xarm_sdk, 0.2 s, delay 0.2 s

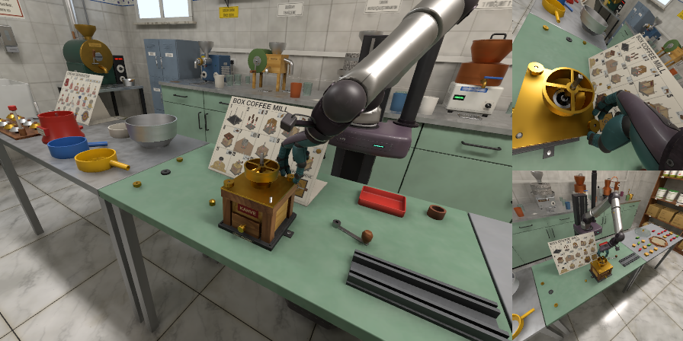R 495 -86 139, 0 0 -100, -54 -84 0, 31, tips 15 24 124, 24 70 125, 7 70 125, -10 41 66, -22 39 59. Base. Camera 1015 104 419, -78 -44 -45, -51 86 4
arm.set_servo_cartesian([495.1, -85.6, 138.9, 180.0, 0.1, -33.0])
arm.set_gripper_position(276)
arm.move_thumb(15.1, 24.0, 124.0)
arm.move_index(23.7, 70.2, 125.0)
arm.move_middle(6.5, 69.9, 124.7)
arm.move_ring(-10.1, 40.6, 65.6)
arm.move_little(-21.6, 39.4, 59.4)
base.move(0.0, 0.0, 0.0)

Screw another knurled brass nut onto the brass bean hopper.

arm.set_servo_cartesian([497.1, -82.3, 139.6, 179.9, 0.2, -7.9])
arm.set_gripper_position(226)
arm.move_thumb(15.2, 24.0, 124.6)
arm.move_index(23.9, 69.0, 125.6)
arm.move_middle(6.2, 69.1, 125.7)
arm.move_ring(-10.0, 40.6, 65.4)
arm.move_little(-21.1, 39.4, 59.6)
base.move(-0.1, -0.1, 0.0)
